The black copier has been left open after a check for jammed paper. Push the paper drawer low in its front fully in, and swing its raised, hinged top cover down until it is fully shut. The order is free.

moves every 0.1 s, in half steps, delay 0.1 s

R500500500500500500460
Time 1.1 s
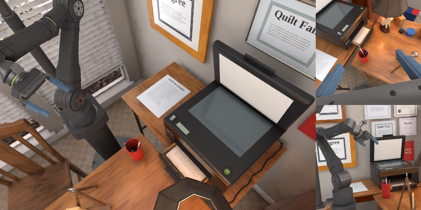C554 R407631355573562472477484404110

R510500504500500500460
R524498509500498500460
R545496516500496500460
R559494521501496501460
R568494526503496500460
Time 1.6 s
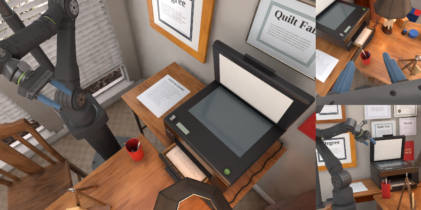C554 R414630357573563474478485404049

R571494526501496499461
R556494521500496500500
R530496511
hold
hold
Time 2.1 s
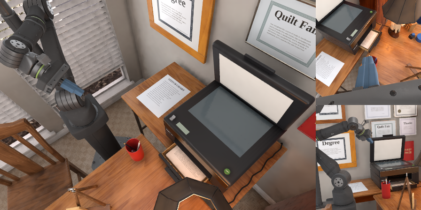C554 R427629362574563477481486403000

R500500500
hold
R501500499501498499500
R505500486503492500500
R510498468506486500500
R513498453507476498500
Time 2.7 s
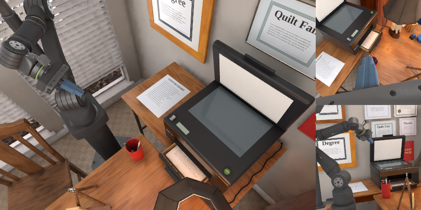C554 R427629361575563479483487402000

R516496447510468498500
R520498445510464498500
R523496448511462497500
R530496452513464495500
R542496454511466494500
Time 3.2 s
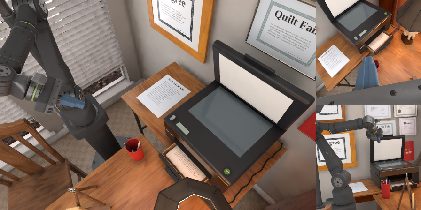C554 R432628348578563505511495401000

R558494472507476495500
R574492484504486498500
R588490513
R595492535
R599490552
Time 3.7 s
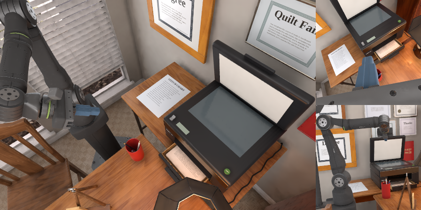C554 R448627342576560524530501405000

R599490557
R598490559
R601492562
R599492560
R599490560
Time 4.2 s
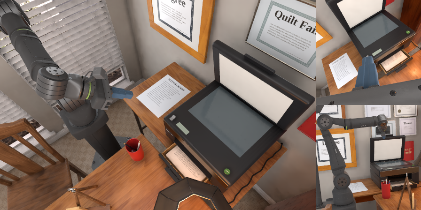C554 R475625356576560524530501405000

R599490560
R599490560
R599490560
R598488559
R601488562
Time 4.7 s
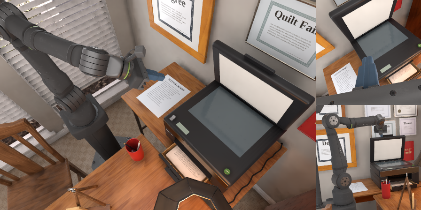C554 R501623372576560524530500404000

R599490560
R599490560
R599490560
R599488560
R599490557
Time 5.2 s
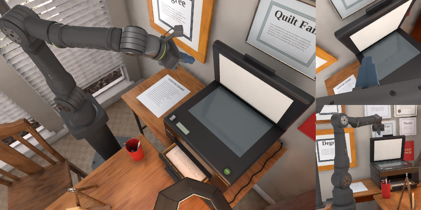C554 R530620389576560524530500404000

R601490559
R598490559
R598492559
R601496559
R592512556
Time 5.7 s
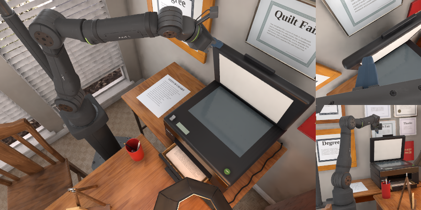C554 R556618405576560524529500404000

R588528555
R569546546
R556558537
R532550524
R519536515
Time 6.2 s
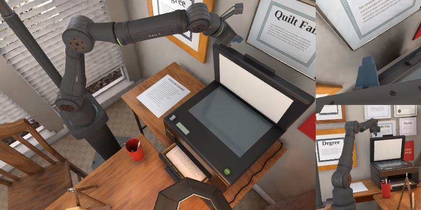C554 R574627416576560524529500404000

R506518505
hold
hold
R500498500
hold
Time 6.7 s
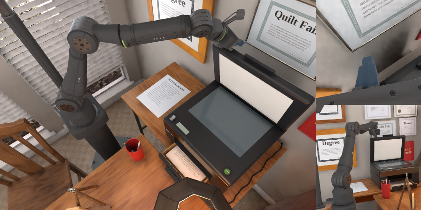C554 R577632418577560524529500404000

hold
R491502492
R481506483
R463510469
R451516461
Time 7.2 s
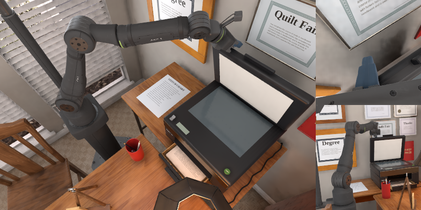C554 R574633416577560524529500404000

R437520451500500500500
R431526443
R429532441500500497500
R431538443
R432544447
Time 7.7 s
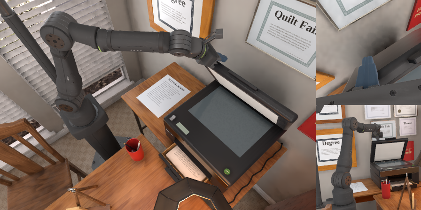C554 R557639402578558524529500404000

R437552448500500500500
R440558451
R444562455501500499500
R447566457
R450572460
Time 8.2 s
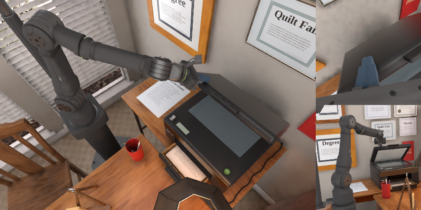C554 R541654389579557524529500404000

R457578464500500500500
R463582469
R466588472500500500500
R472586477
R478582483500500500500
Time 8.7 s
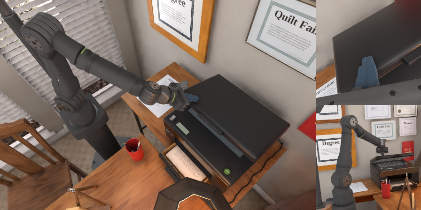C554 R531675381579556525529500404000

R485572487
R490556491499502499500
R494538495
R496528499500500500500
R500524500
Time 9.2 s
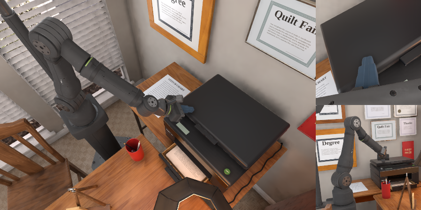C554 R528690378580556524529499404000

hold
hold
hold
R495496490
R488486478
R477472460
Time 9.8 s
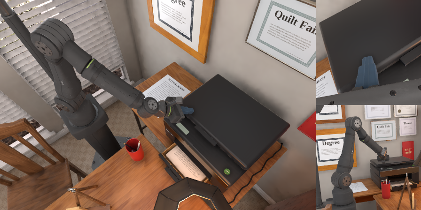C554 R527691378580555524529500404000

R466472448
R453486433
R444506425500500503500
R437518418
R434524415
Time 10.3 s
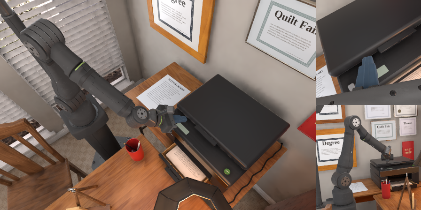C554 R517687363579556524529500404000

R433530413499500501500
R438538414
R442546415500500503500
R448558415500500503500
R456568420
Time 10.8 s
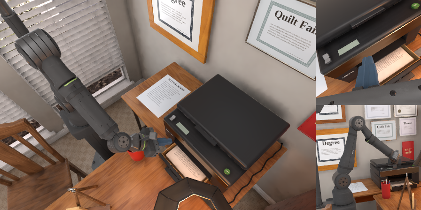C554 R500696340578557524529500404000

R465578425497500503500
R475586432
R484594440
R492598447
R499598453500502503500
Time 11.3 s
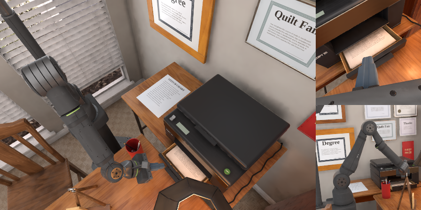C554 R492717322577559524530500405000

R504584466
R509572476
R518554489
R529540504499500501500
R536520519
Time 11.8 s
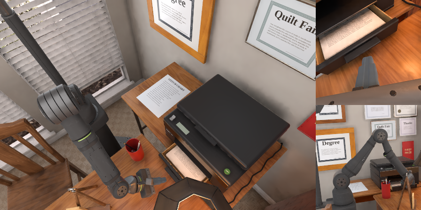C554 R493738313577559524529501404000

R541508532
R546502539
R553500543
R558500547
R558500547
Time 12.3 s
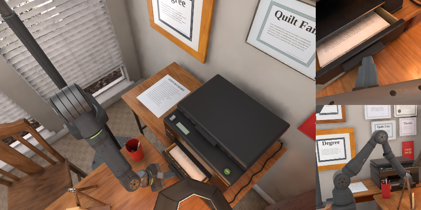C554 R505740321577560523529500404000

R556500545
R553500543
R541500535
R531500525
R521500519
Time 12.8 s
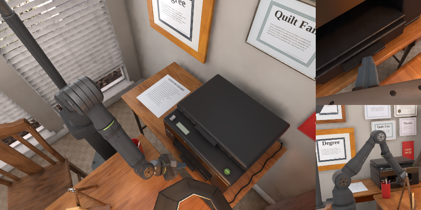C554 R518740332577560523529500404000

R516500515
R510500509
hold
hold
R501496501
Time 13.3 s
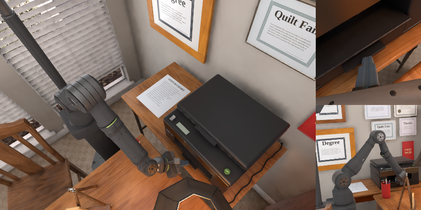C554 R520740334576561523529500404000

R490492493501498499540
R471484479501500499540
R455474470501500499540
R449456470501500499540
R448442474500500500540
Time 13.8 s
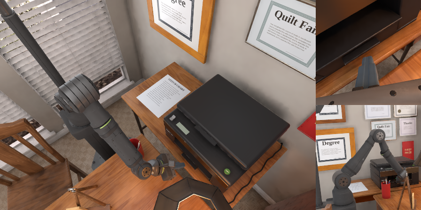C554 R514736330577560523529500404000

R452438481500500500540
R458444484500500500540
R473460489500500500540
R483474492500500500540
R491490498500498500540
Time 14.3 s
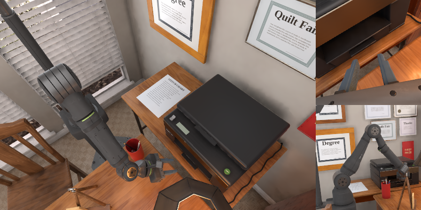C554 R504722325577560523529500404050

R496498499500500500540
R500500500500500500530
hold
hold
hold
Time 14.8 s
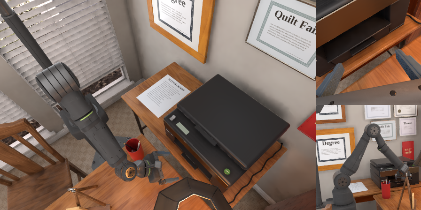C554 R503722325577560523529500404110

hold
hold
hold
hold
hold
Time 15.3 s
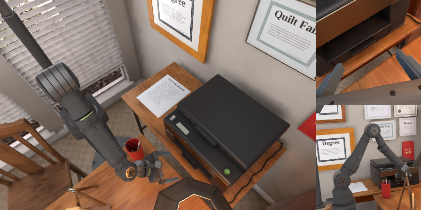C554 R503722325577560523529500404110

done
